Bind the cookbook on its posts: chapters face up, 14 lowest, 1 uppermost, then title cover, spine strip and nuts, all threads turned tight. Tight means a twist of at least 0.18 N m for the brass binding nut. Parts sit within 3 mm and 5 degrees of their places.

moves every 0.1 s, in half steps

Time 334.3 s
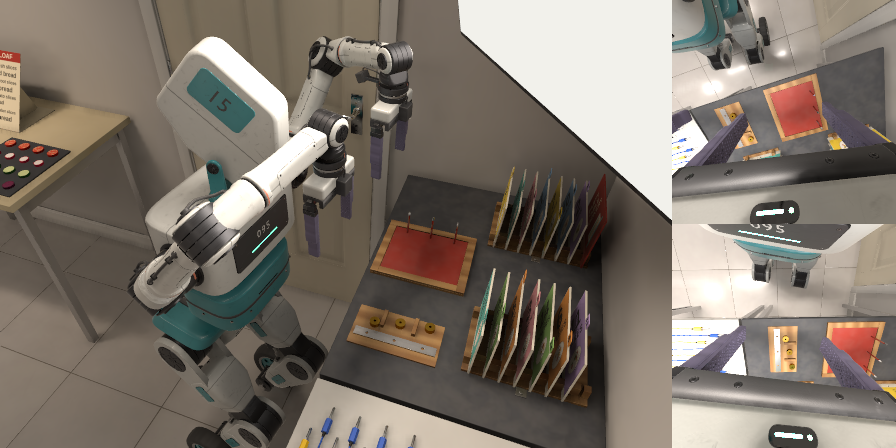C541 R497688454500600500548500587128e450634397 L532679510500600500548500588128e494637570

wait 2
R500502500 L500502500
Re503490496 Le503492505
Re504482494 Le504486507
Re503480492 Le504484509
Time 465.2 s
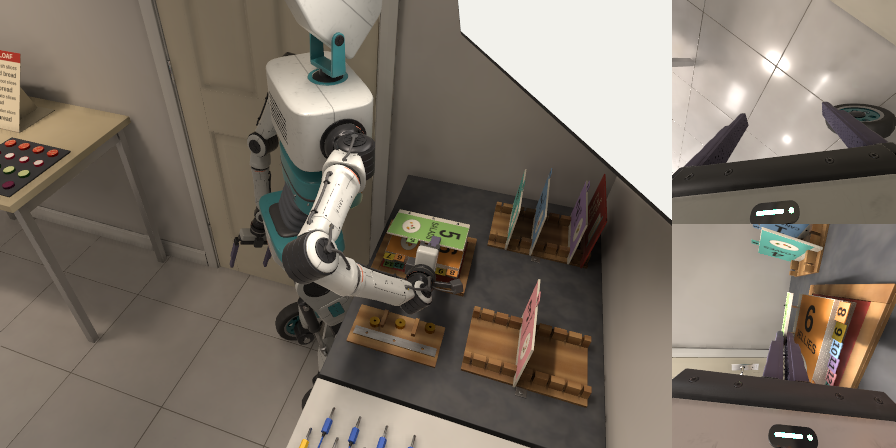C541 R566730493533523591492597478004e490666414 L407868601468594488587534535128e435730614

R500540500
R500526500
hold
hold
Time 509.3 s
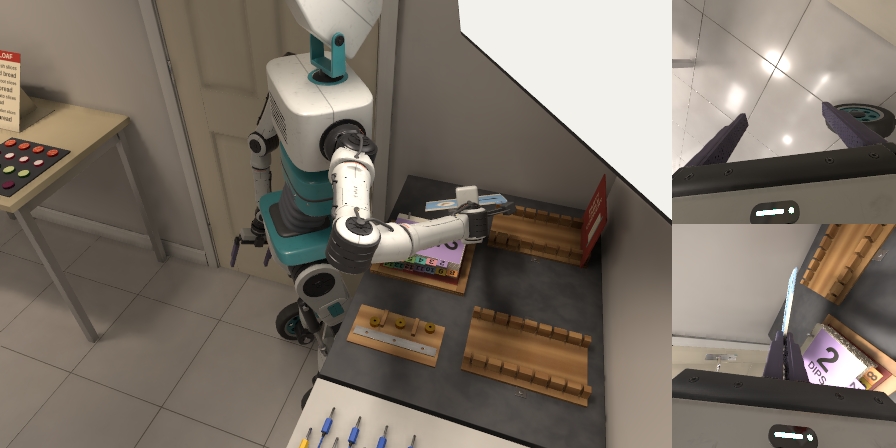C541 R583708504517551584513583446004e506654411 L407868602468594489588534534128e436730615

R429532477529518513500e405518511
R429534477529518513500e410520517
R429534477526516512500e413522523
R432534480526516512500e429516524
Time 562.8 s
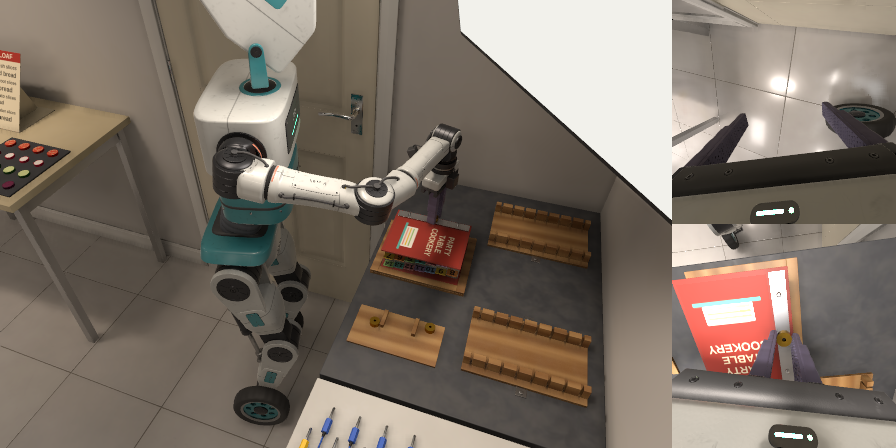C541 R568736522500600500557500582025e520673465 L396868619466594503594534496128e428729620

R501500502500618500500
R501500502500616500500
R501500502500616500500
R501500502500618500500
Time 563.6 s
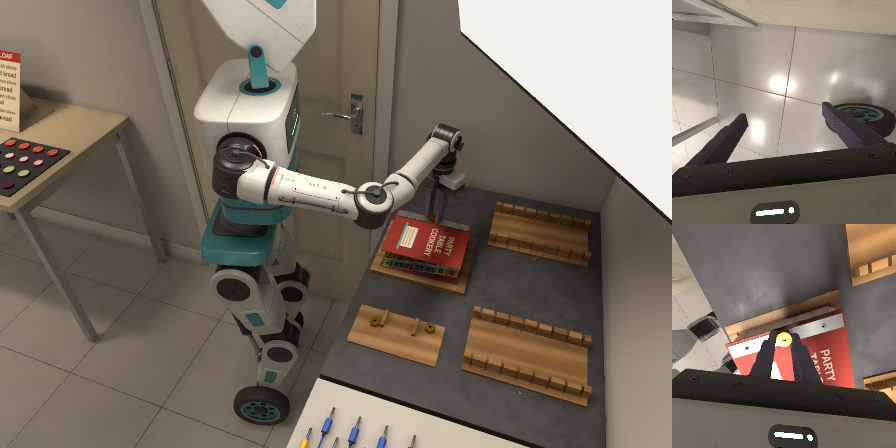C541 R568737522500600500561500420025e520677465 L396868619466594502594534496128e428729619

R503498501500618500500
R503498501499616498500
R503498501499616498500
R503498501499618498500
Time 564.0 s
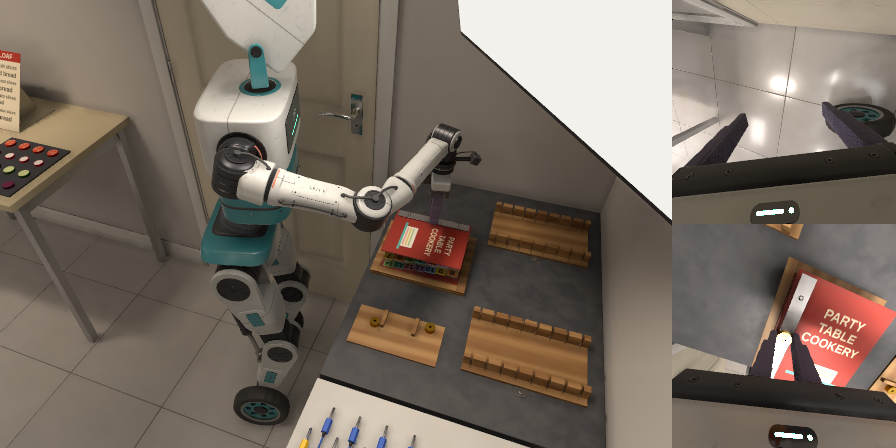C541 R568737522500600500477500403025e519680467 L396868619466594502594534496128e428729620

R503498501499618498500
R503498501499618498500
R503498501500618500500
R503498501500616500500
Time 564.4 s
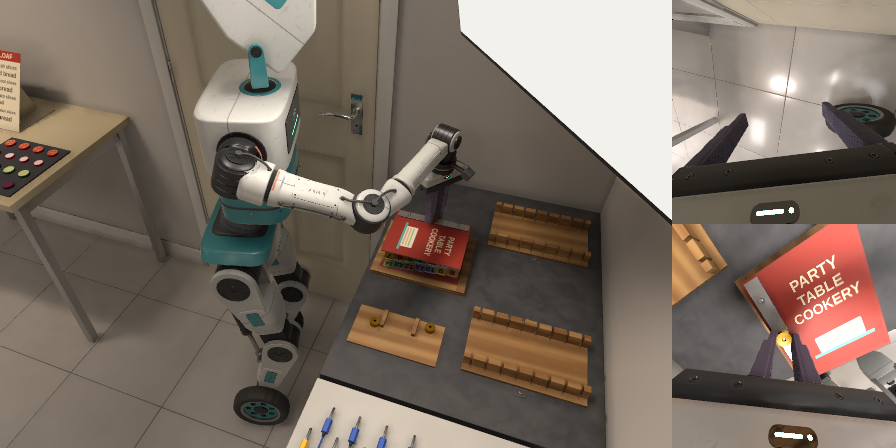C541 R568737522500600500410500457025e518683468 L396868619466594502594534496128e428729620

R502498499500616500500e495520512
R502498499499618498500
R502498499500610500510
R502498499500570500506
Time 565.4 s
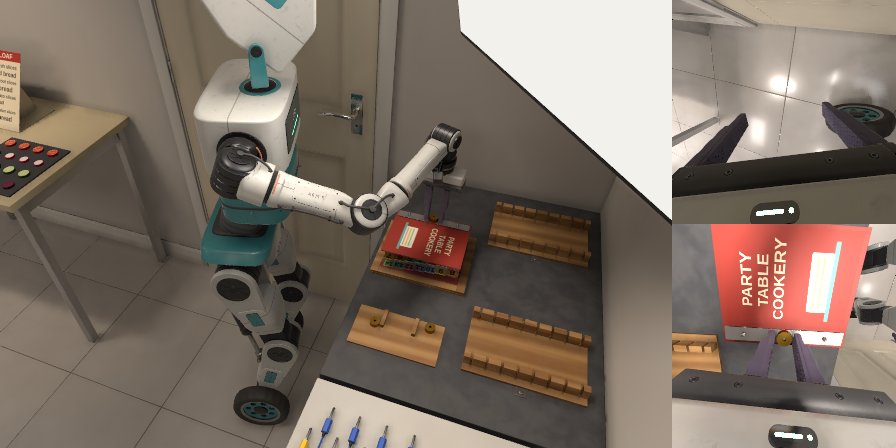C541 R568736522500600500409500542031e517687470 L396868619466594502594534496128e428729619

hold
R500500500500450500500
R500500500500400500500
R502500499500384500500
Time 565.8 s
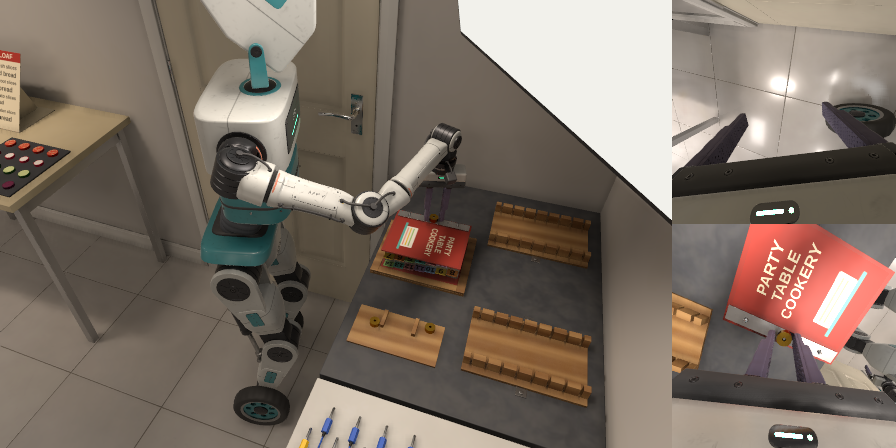C541 R568736523500600500400500495031e518685469 L396868619466594502594534496128e428729619

R502500499500384500500
R500500500500384500500
R500500500500384500500
R500500500500382500500
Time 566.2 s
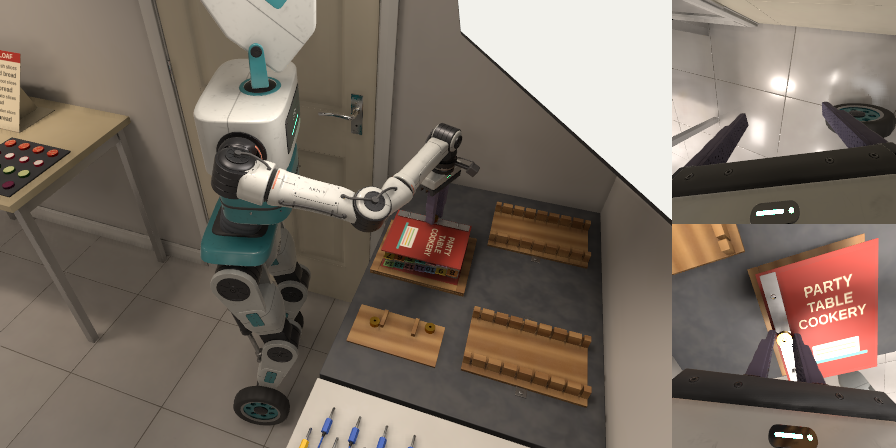C541 R568737522500600500440499420031e519681468 L396868619466594502594534496128e428729619

R500500500502382499500e504492494
R500498500500384500500
R500500500500384500500
R500500500500382500500
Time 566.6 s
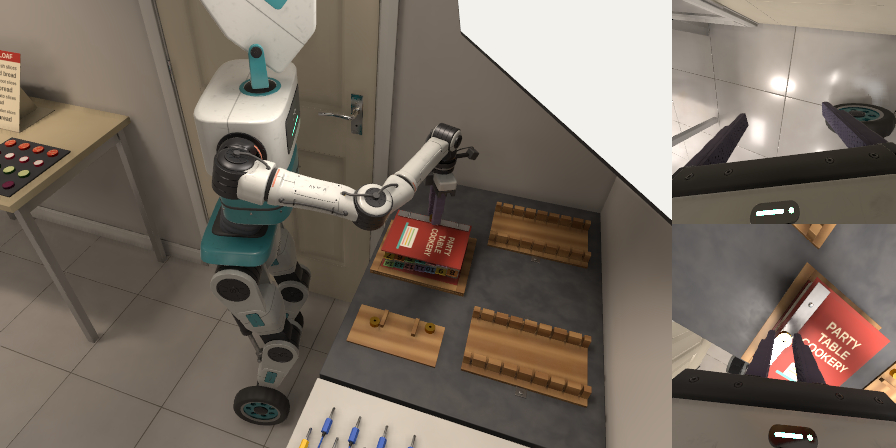C541 R569736522500600500525500403031e520679467 L396868619466594502594534496128e427729620

R500500500500382500500
R500500500500384500500
R500500500500384500500
R500500500501382502500
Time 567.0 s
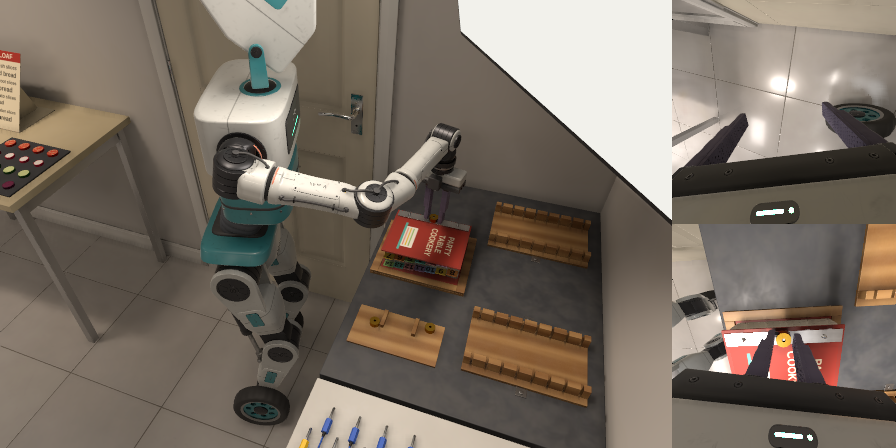C541 R569736522500600500585499448031e520676465 L396868619466594502594534496128e427729620

R500500500501382502500
R500498500500384500500
R500500500500384500500e499498498
R500500500500384500500
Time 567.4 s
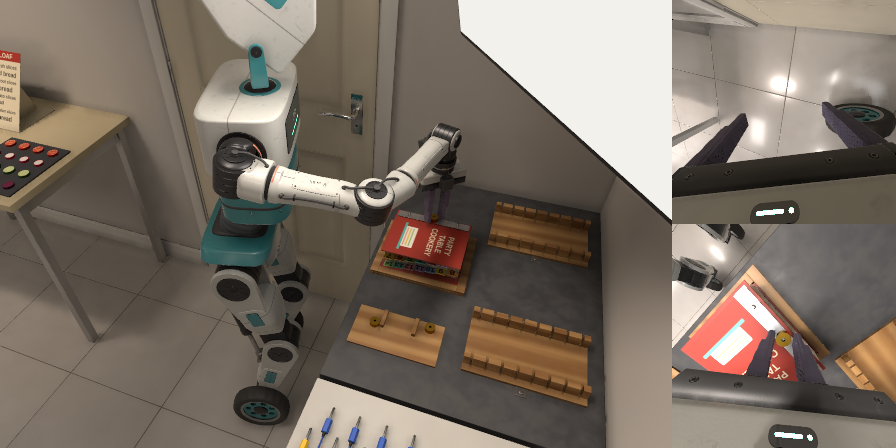C541 R569736522500600500590500544031e520674465 L396868619466594502594534496128e428729620

R500500500500382500500
R500500500500382500500
R500500500500384500500
R500500500500384500500
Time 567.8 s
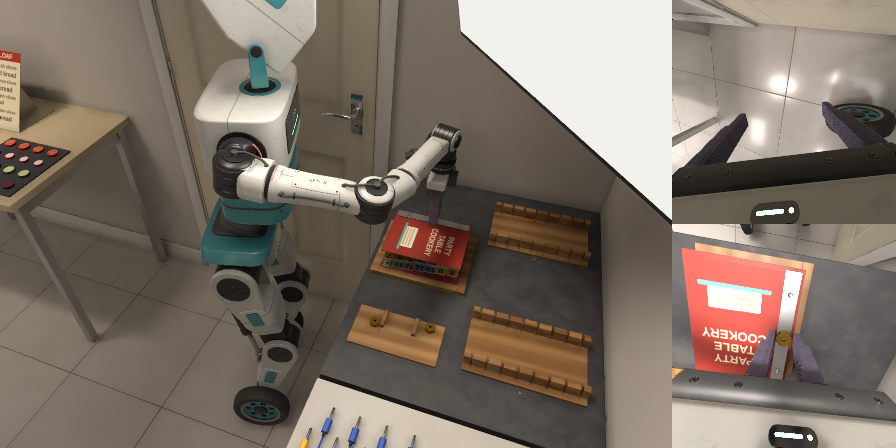C541 R569736522500600500523500597031e521672464 L396868619466594502594534496128e428729620

R500500500500382500500
R500500500500382500500
R500500500498392501469
R500500500498430501500
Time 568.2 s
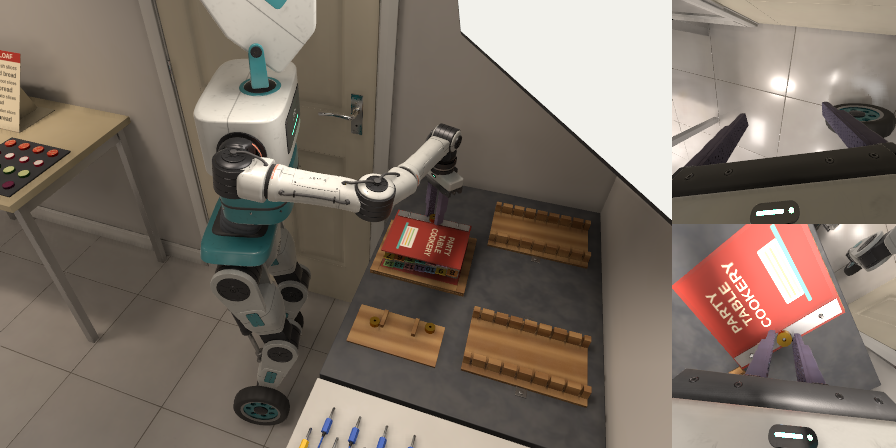C541 R569736522500600500450500587031e521670464 L396868619466594502594534496128e428729620

R500500500500472500500
R500500500
hold
hold
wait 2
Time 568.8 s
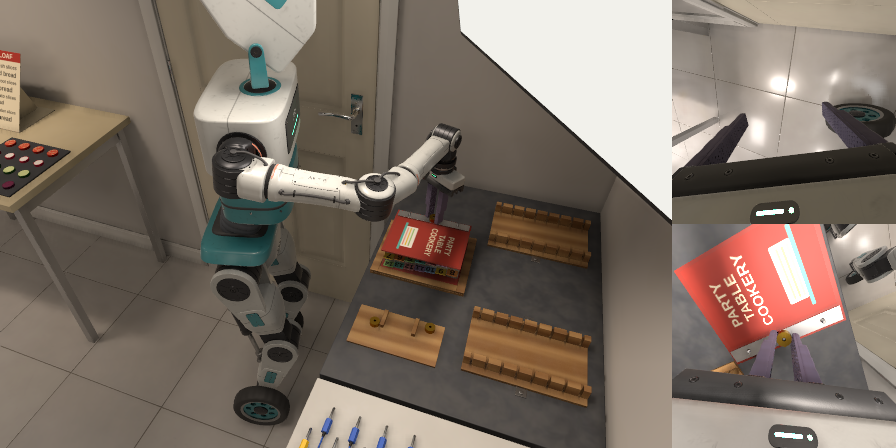C541 R568736522500600500440500580025e521670464 L396868619466594502594534496128e428729620

R500500500500550500500
R500500500500598500500
R500500500500614500500e498514501
R500500500500616500500
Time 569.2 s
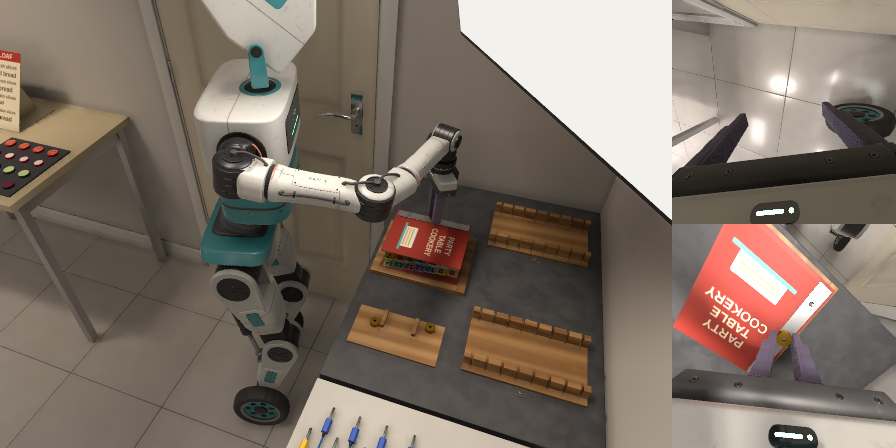C541 R569736522500600500482500598025e521671464 L396868619466594502594534496128e427729620

R500500500500618500500
R501500502500618500500
R501500502500618500500
R501500502500618500500
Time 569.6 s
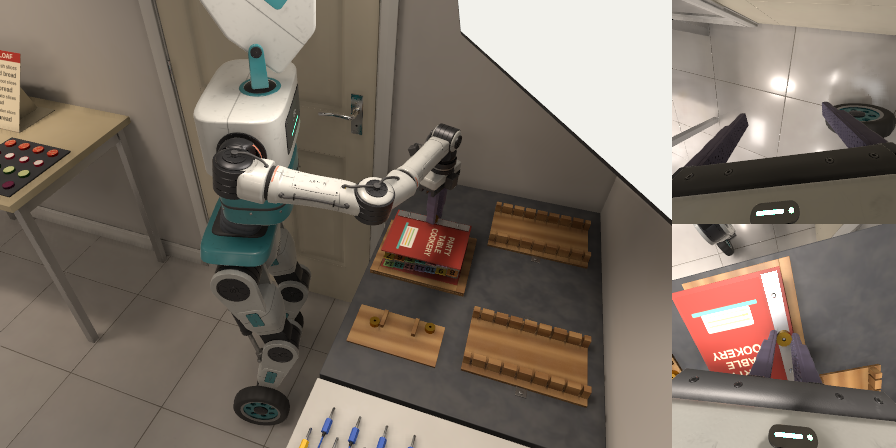C541 R568736522500600500574500568025e520673465 L396868619466594503594534496128e427729620

R501500502500616500500
R501500502500616500500
R501500502500618500500e497514504
R501498502500618500500
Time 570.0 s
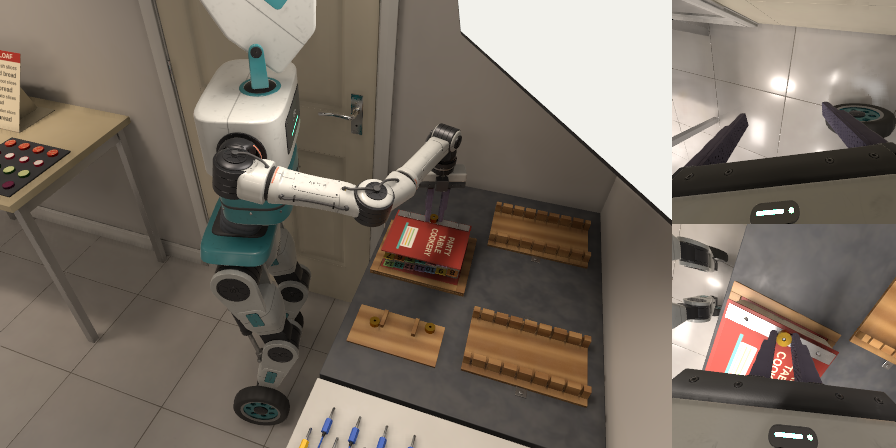C541 R568737522500600500599500486025e520675465 L396868619466594503594534496128e427729620

R501498502502616499500
R501498502501616497500
R503498501500618500500
R503498501500618500500
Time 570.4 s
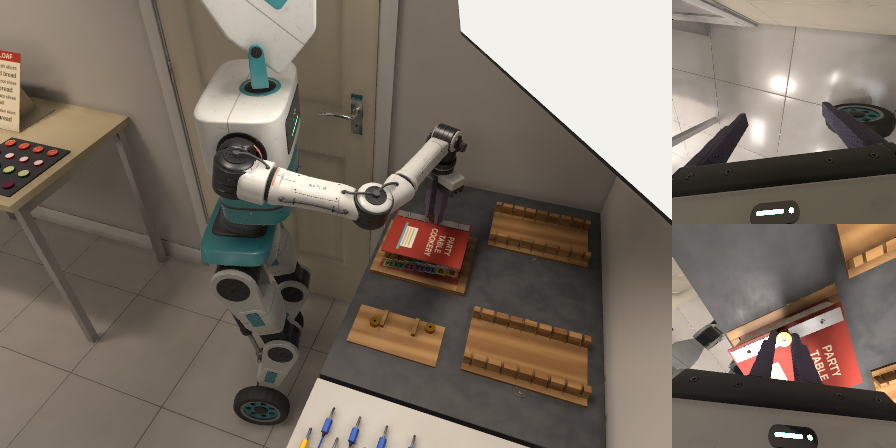C541 R568737522500600500561500421025e520677466 L396868619466594503594534496128e427729620

R503498501499618498500e496516506
R503498501499618498500
R503498501499616498500
R503498501499616498500
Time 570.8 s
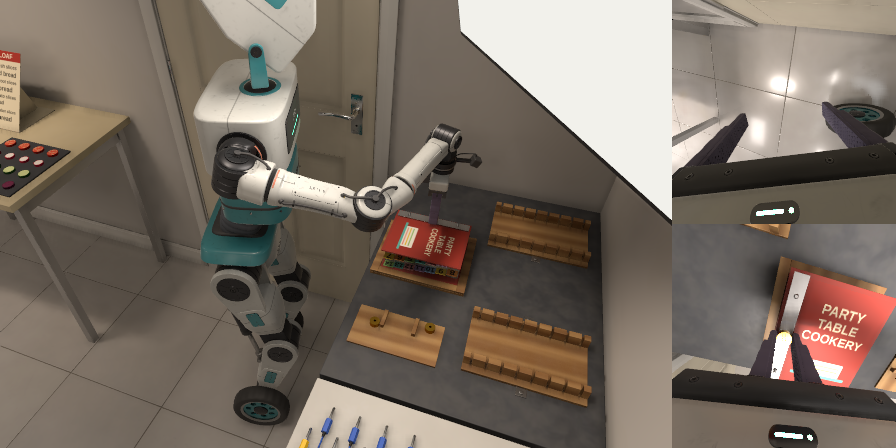C541 R568737522499600500466500406025e519680467 L396868619466594502594534496128e428729620

R503498501499618498500
R503498501499618498500
R502498499500616500500
R502498499500616500500e495520512
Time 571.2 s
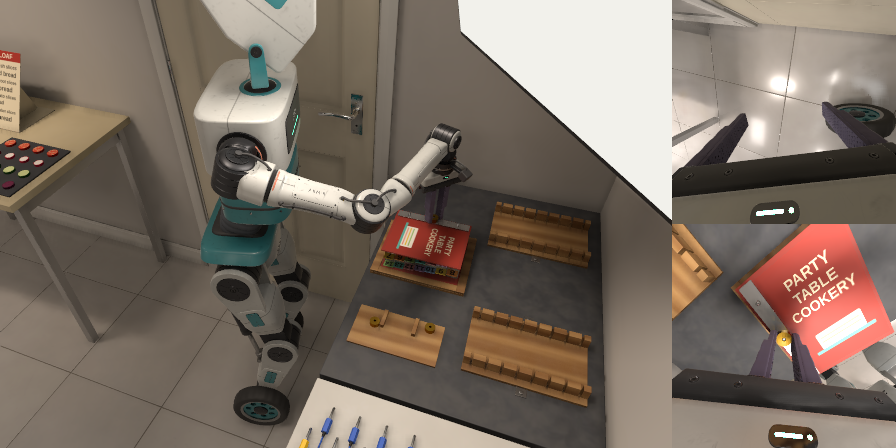C541 R568737522500600500406500467025e518683468 L396868619466594502594534496128e428729620

R502498499500618500500
R502498499500610500510
R502498499500570500506
R502498499500528500500
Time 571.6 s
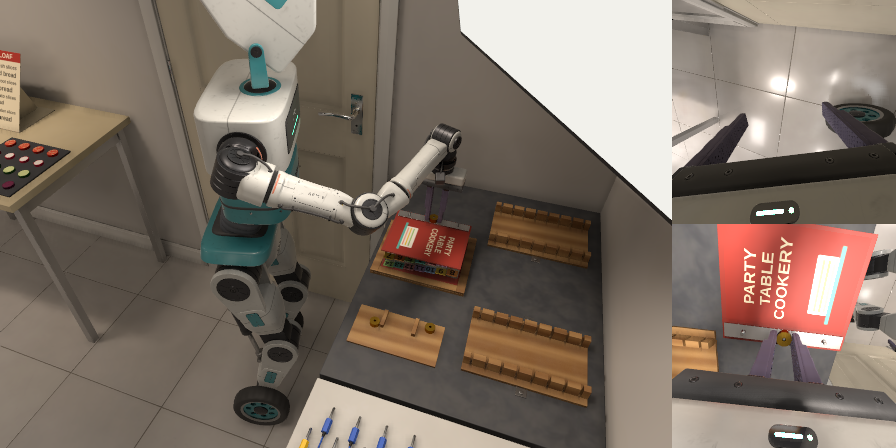C541 R568737522500600500408500539028e517687470 L396868619466594502594534496128e428729620

R500498500
hold
hold
hold
hold
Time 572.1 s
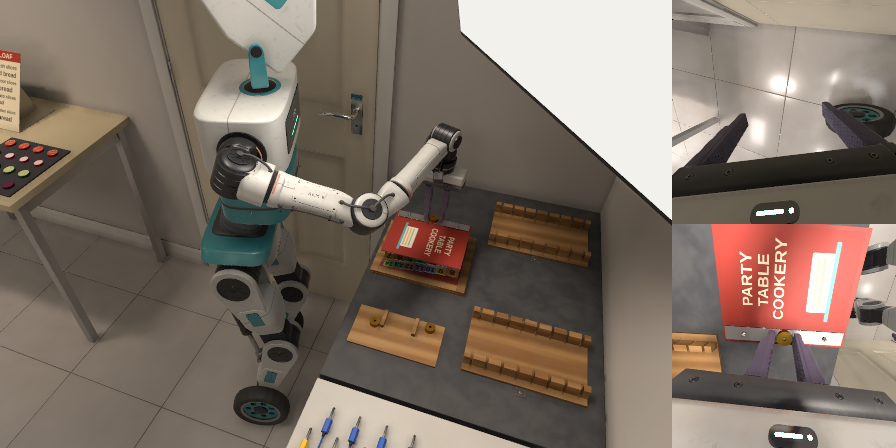C541 R569736522500600500409500542031e517687470 L396868619466594502594534496128e428729620

hold
hold
R500500500500450500500
R500500500500402500500
R500500500500386500500
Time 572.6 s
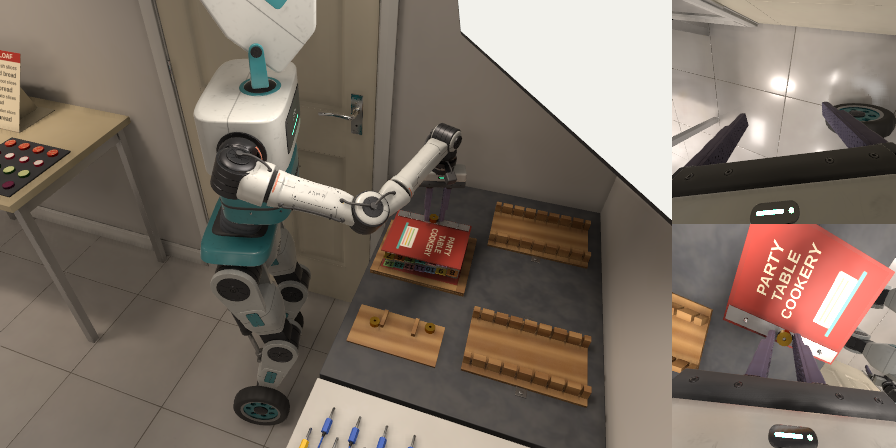C541 R568736523500600500400500507031e518685469 L396868619466594502594534496128e428729620

R500500500500384500500
R500500500500382500500
R500500500500382500500
R500500500500384500500
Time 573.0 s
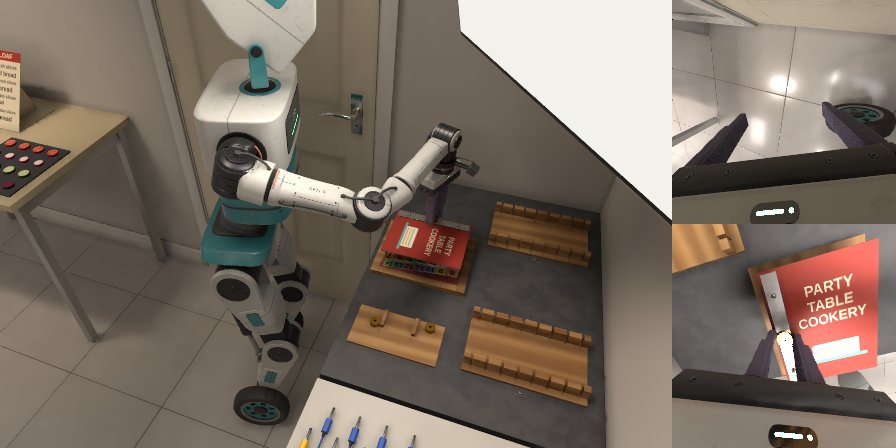C541 R568737523500600500440500420031e519681468 L396868619466594502594534496128e428729620

R502500499500384500500
R500500500500382500500e500496496
R500500500502382499500
R500500500500384500500
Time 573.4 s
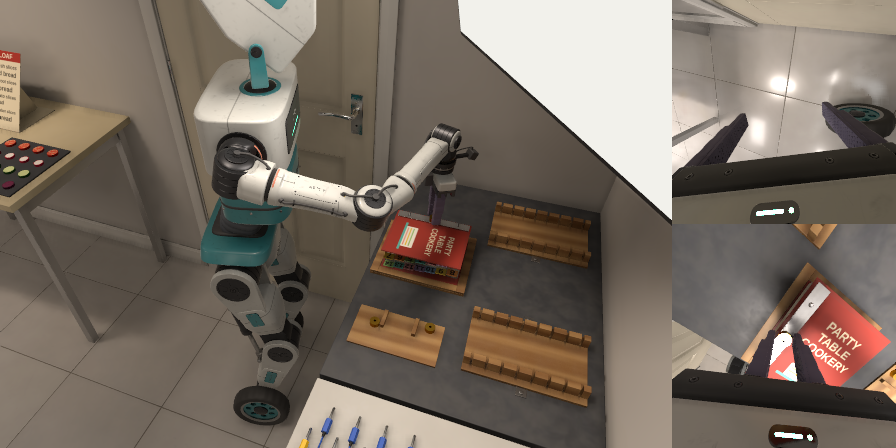C541 R569737522500600500525500403031e519679466 L396868619466594502594534496128e427729620

R500498500500384500500
R498500501501382502500
R500500500500382500500
R502500499500384500500
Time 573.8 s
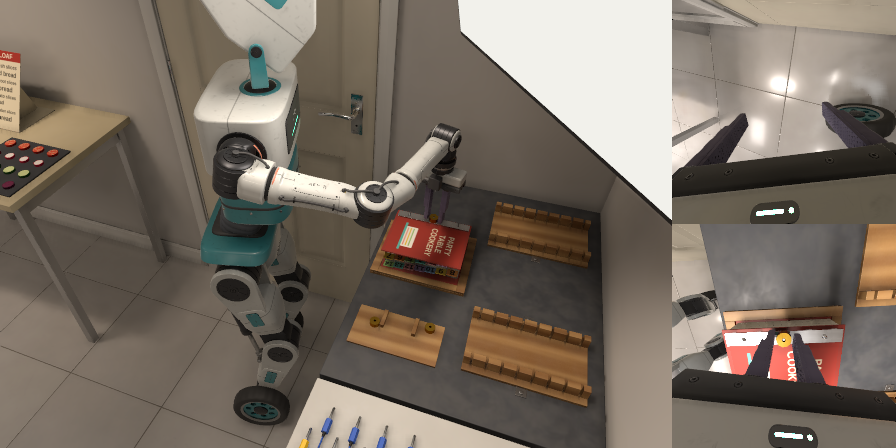C541 R568736522500600500586500448031e520676465 L396868619466594502594534496128e427729620

R500500500500384500500
R500500500500384500500
R500500500500382500500
R500500500500382500500
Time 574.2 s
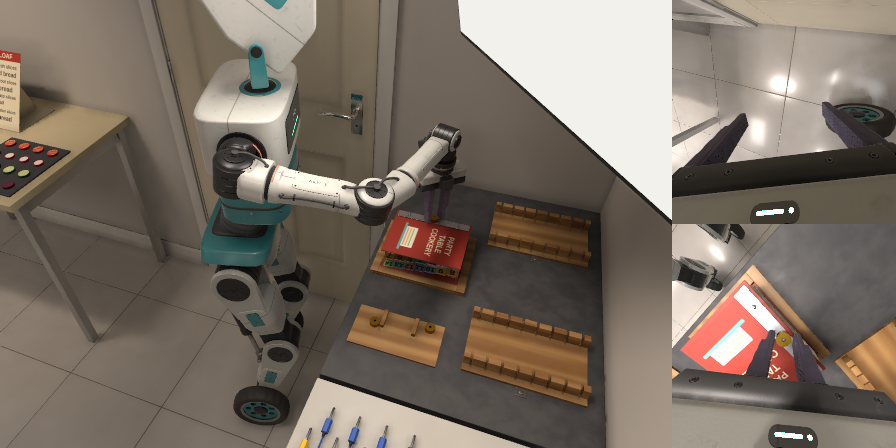C541 R568736522500600500594500534031e520673465 L396868619466594502594534496128e427729620

R500500500500384500500
R500498500500384500500
R500500500498382501500
R500500500498382501500e500502504
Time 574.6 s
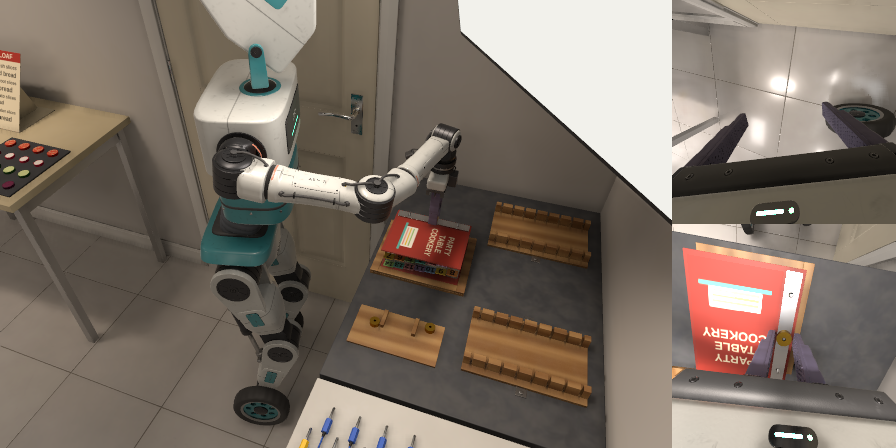C541 R568736522500600500522500598031e521671464 L396868619466594502594534496128e427729620

R501500502500384500500
R500500500501384502500
R499500498500390500469
R500500500500430500500
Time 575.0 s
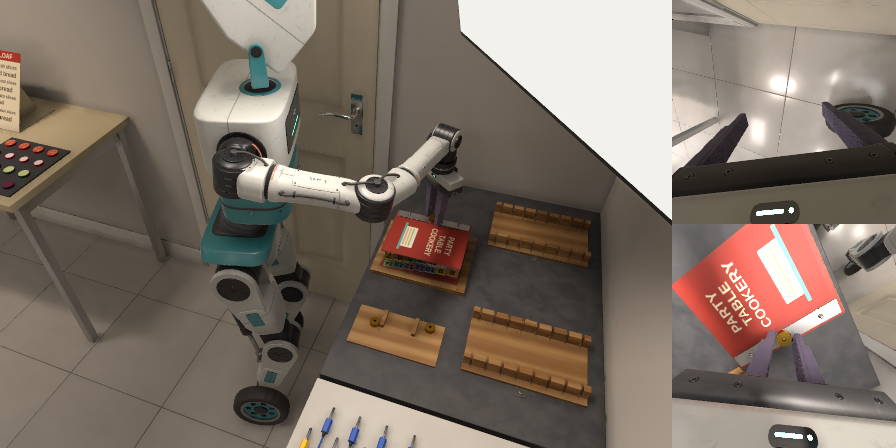C541 R568736522500600500444500583030e521671464 L396868619466594502594534496128e428729620

R500500500500474500500
R500500500500494500500
hold
hold
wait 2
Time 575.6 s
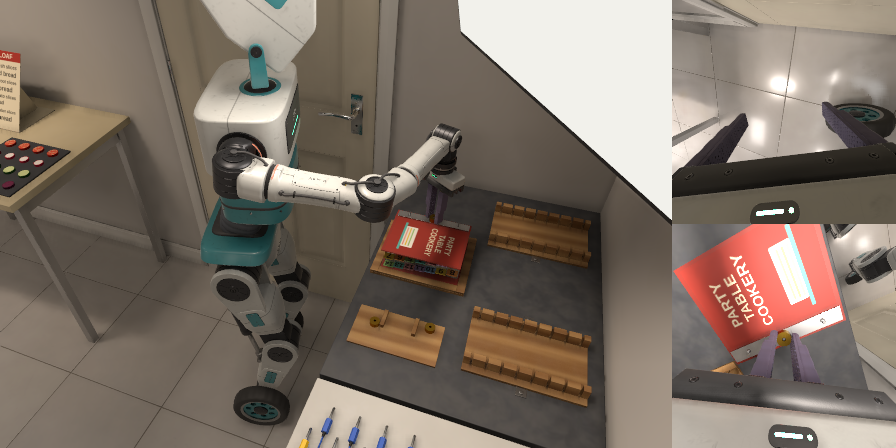C541 R568736522500600500439500580023e521671464 L396868619466594502594534496128e428729620

R500500500500550500500
R500500500500600500500
R500500500500616500500
R500500500500616500500
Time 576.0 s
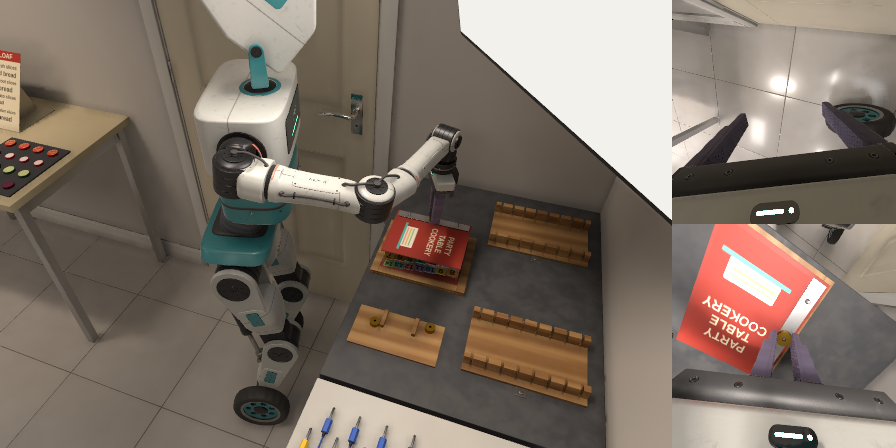C541 R568736522500600500505500600023e521671464 L396868619466594502594534496128e428729620

R500500500500616500500
R501500502500618500500
R501500502500618500500
R501500502500616500500
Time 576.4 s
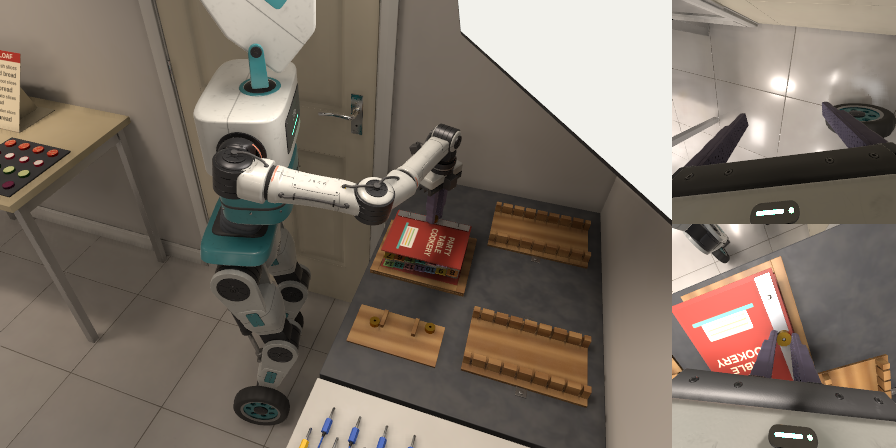C541 R568736522500600500581500559023e520672464 L396868619466594502594534496128e428729620

R501500502500616500500e498516505
R501498502500618500500
R501498502500618500500
R501498502500618500500
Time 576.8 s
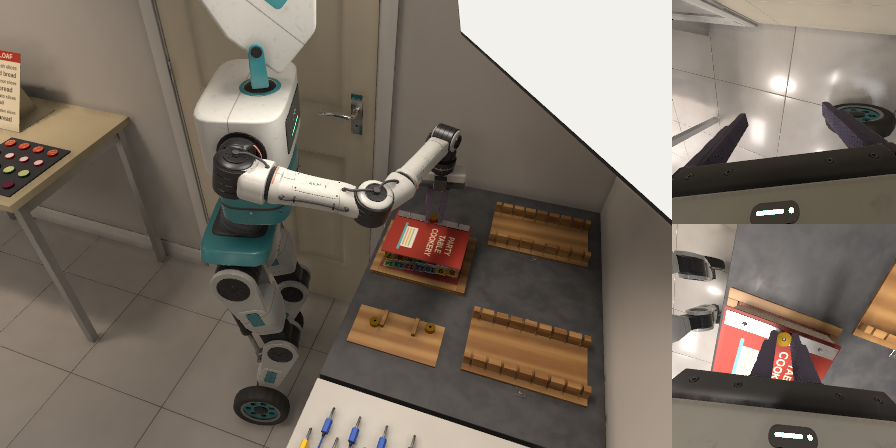C541 R568737522500600500597500475023e520675465 L396868619466594502594534496128e428729620

R501498502502618499500
R501498502502618499500
R501498502500618500500
R503498501500616500500
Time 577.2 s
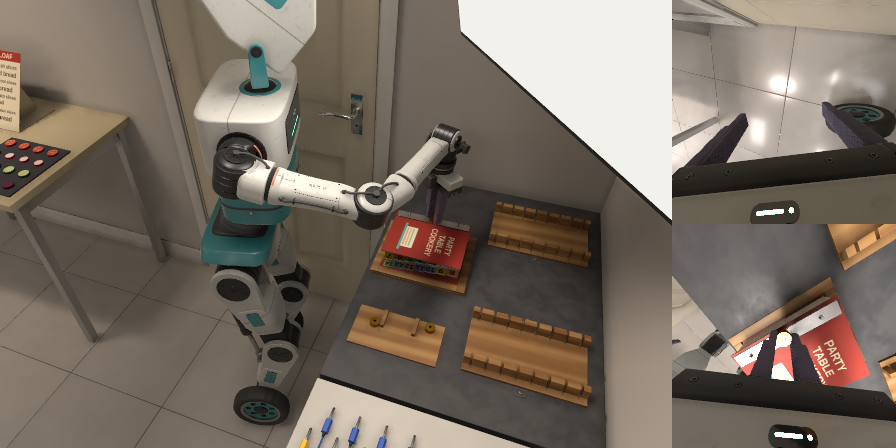C541 R568737522500600500541500409023e520677466 L396868619466594502594534496128e428729620

R503498501500616500500
R503498501499618498500e496516506
R503498501499618498500
R503498501499618498500
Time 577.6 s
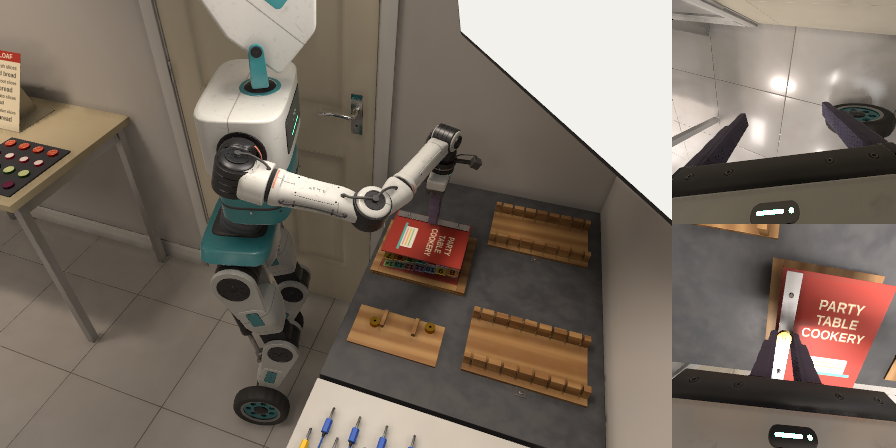C541 R568737522500600500456500410023e519680467 L396868619466594502594534496128e428729620

R503498501499618498500
R503498501499618498500
R503498501500618500500
R502498499500618500500
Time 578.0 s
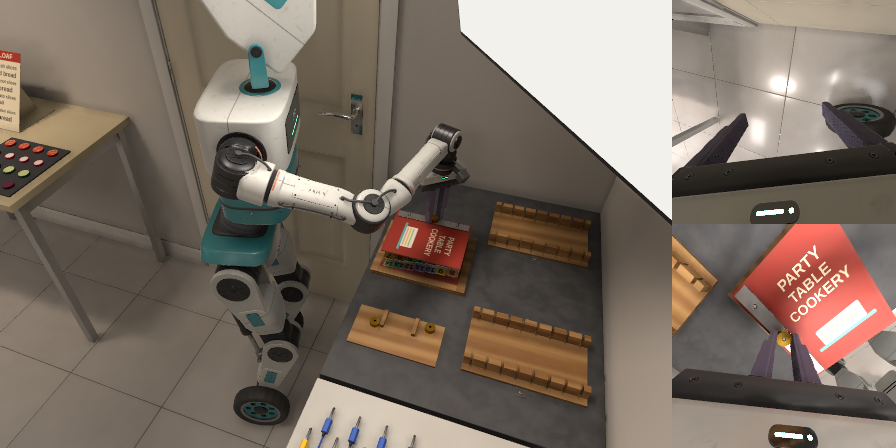C541 R568737522500600500402500478023e518683468 L396868619466594502594534496128e428729620

R502498499500616500500e495520512
R502498499500610500510
R502498499500570500508
R500498500500528500500
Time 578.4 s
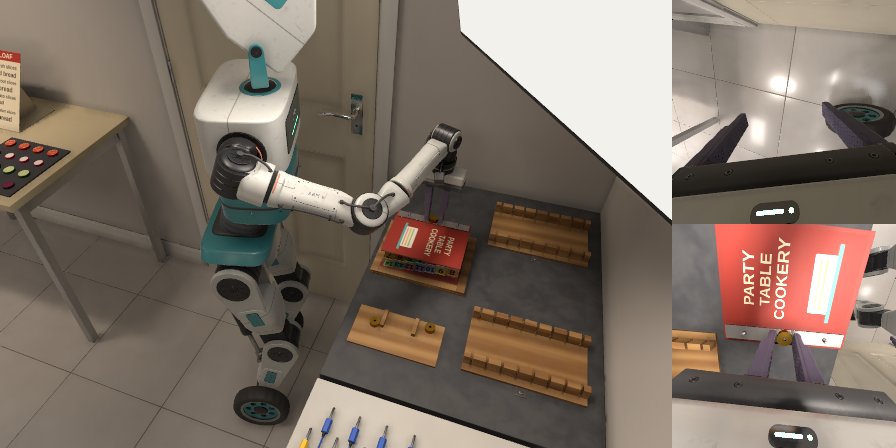C541 R569736522500600500409500541033e517687470 L396868619466594502594534496128e428729620

hold
hold
hold
hold
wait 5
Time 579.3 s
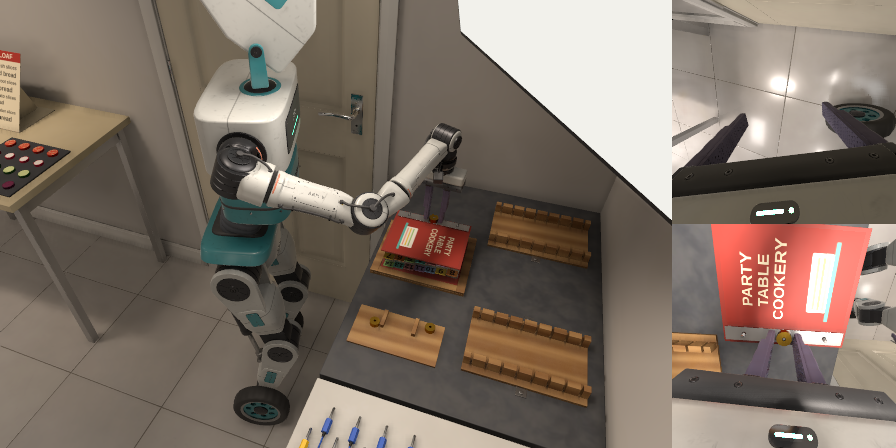C541 R568736522500600500409500542031e517687470 L396868619466594502594534496128e428729620

R500500500500452500500
R500500500500402500500
R502500499500386500500
R500500500500386500500
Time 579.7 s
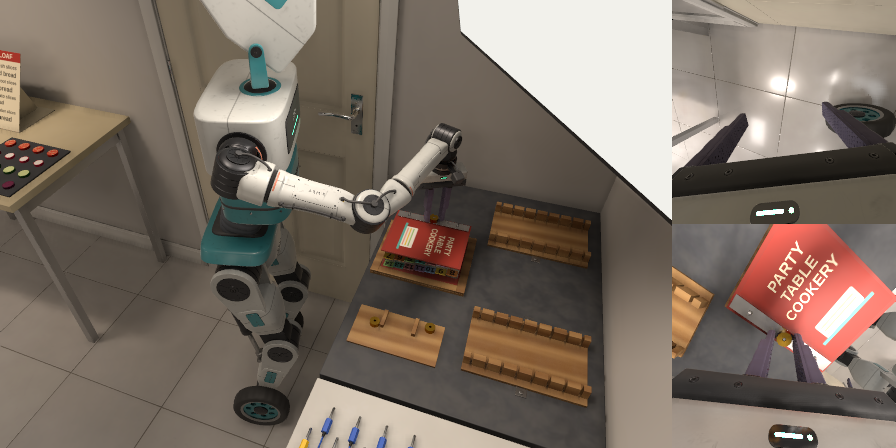C541 R568737522499600500403499475031e518684469 L396868619466594502594534496128e428729620

R500500500500384500500
R500500500502384499500
R500500500502384499500
R500498500500384500500
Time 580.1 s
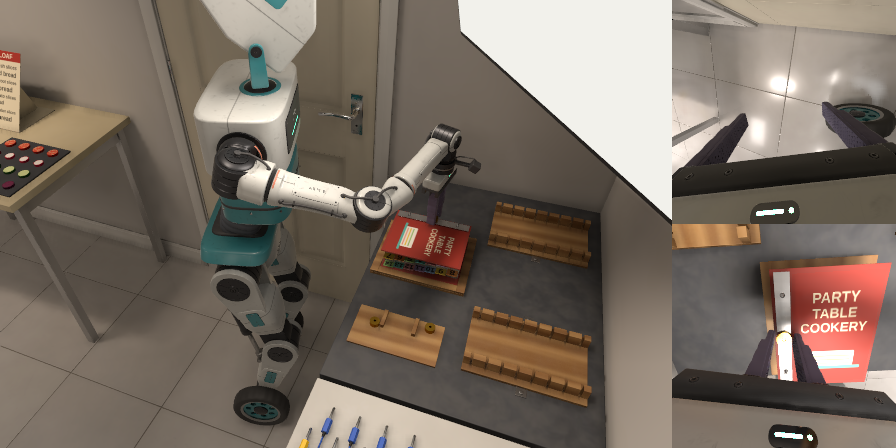C541 R568737522500600500448500415031e519680467 L396868619466594502594534496128e428729620

R500500500500386500500
R501500502500386500500e501494497
R500500500500384500500
R500500500500384500500
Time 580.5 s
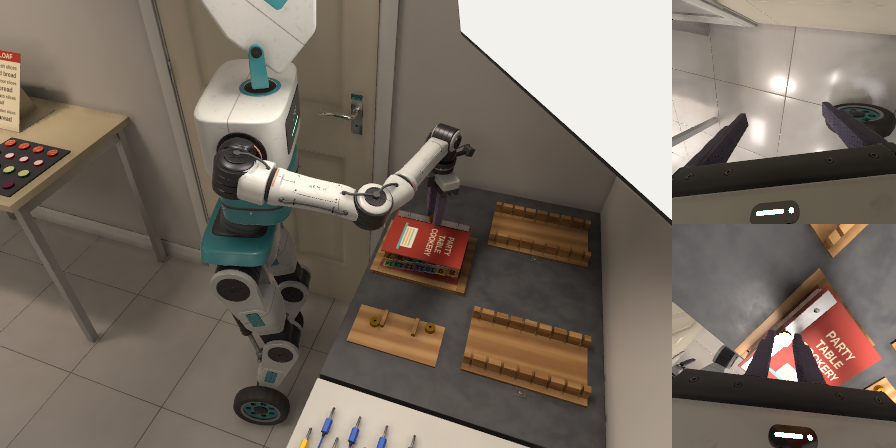C541 R568737522500600500532500405031e520678466 L396868619466594502594534496128e427729620

R500500500500384500500
R500500500500384500500
R500500500500384500500
R500500500501386502500
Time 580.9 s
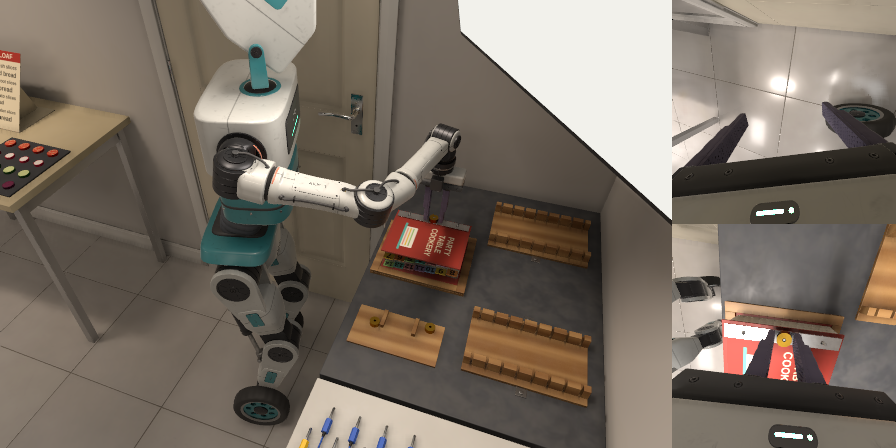C541 R568737523500600500594500465031e520675465 L396868619466594502594534496128e427729620

R500498500500386500500
R500500500500384500500
R500500500500384500500
R500500500500384500500
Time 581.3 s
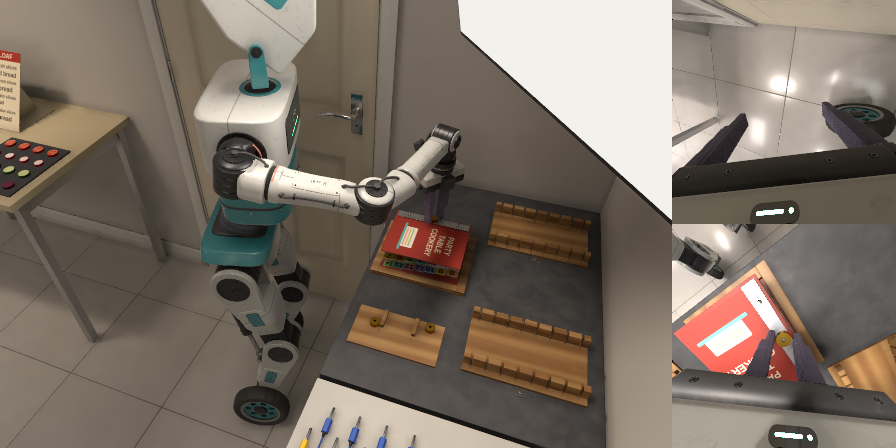C541 R568737523500600500581500558031e520673464 L396868619466594502594534496128e427729620

R500500500500384500500
R500500500500384500500
R500500500500386500500e501500502
R500500500498386501500
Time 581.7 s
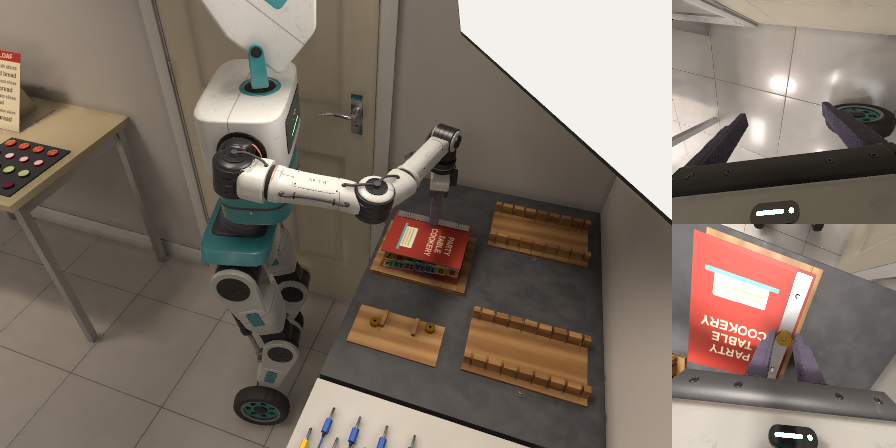C541 R568736522500600500518500598031e521671464 L396868619466594502594534496128e427729620

R500500500498384501500
R500500500500392500469
R500500500500432500500
R500500500500472500500
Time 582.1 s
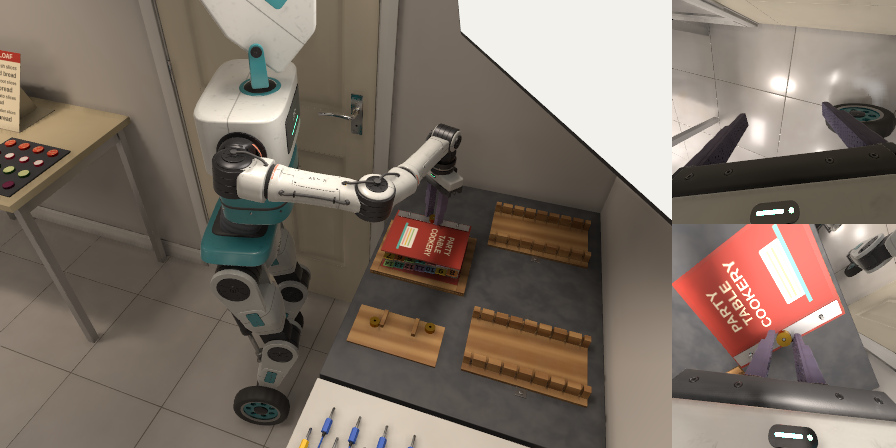C541 R568737522500600500447500585031e521670464 L396868619466594502594534496128e428729620

hold
hold
hold
hold
R500500500500550500500
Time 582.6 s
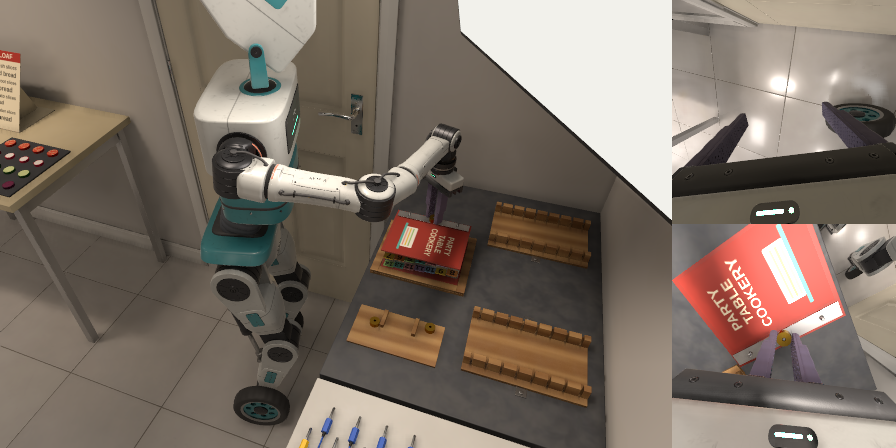C541 R568737522500600500450500586024e521670464 L396868619466594502594534496128e428729620

R500500500500598500500
R500500500500614500500
R500500500500616500500
R500500500500618500500
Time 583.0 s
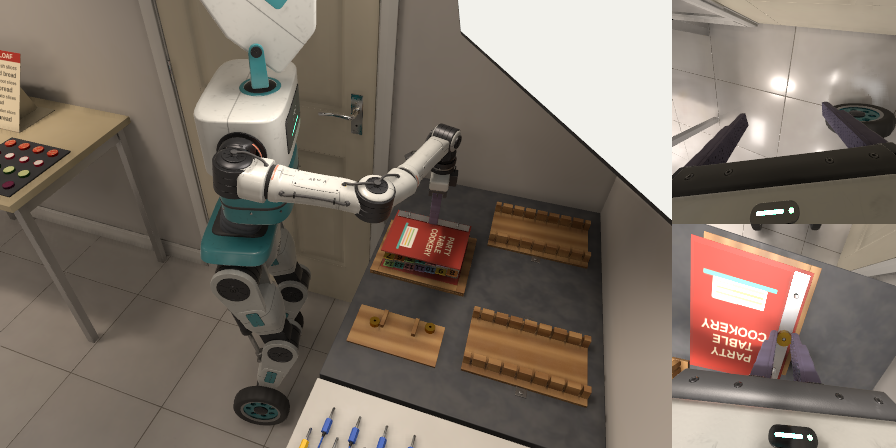C541 R568737522500600500533500594023e521671464 L396868619466594502594534496128e428729620

R500500500500618500500e499512503
R500500500500618500500
R500500500500618500500
R501498502500616500500
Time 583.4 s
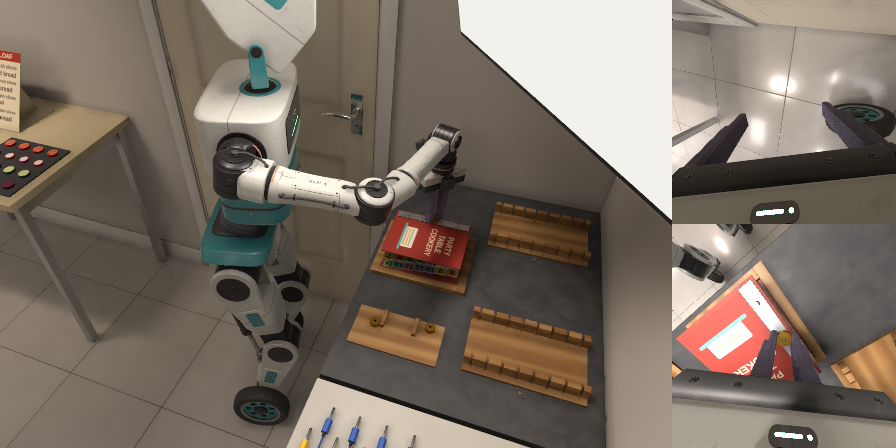C541 R568737522500600500594500534023e520673465 L396868619466594502594534496128e427729620

R501498502500616500500
R501498502500618500500
R501498502499618498500e496514502
R501498502499618498500
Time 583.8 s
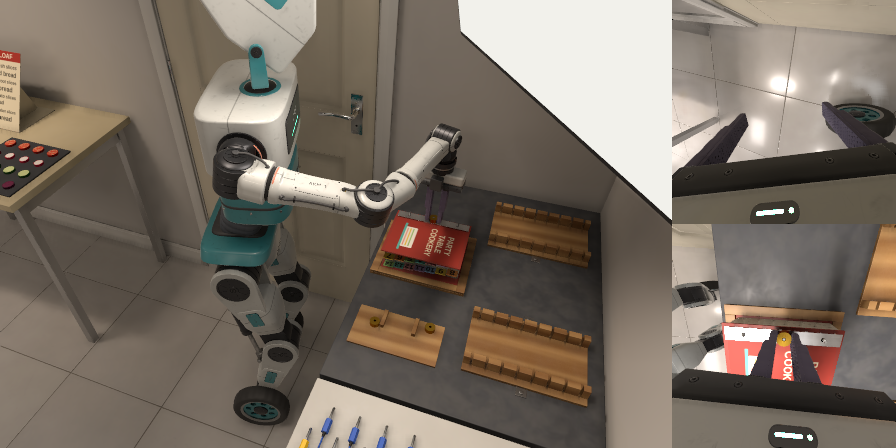C541 R568737522500600500591500459023e520675465 L396868619466594503594534496128e427729620

R501498502501616497500
R501498502501616497500
R501498502500610500500
R501498502500570500500
